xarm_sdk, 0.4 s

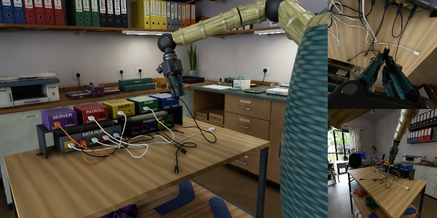R 691 -392 216, -29 10 -95, -33 -94 0, 12. Base. Camera 132 565 398, 54 -81 -23, -84 -55 -2
arm.set_servo_cartesian([691.2, -391.5, 216.0, -179.9, 17.9, -19.3])
arm.set_gripper_position(90)
base.move(0.0, 0.0, 0.0)

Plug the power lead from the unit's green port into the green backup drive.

arm.set_servo_cartesian([767.4, -386.6, 170.5, -180.0, 17.0, -20.1])
arm.set_gripper_position(0)
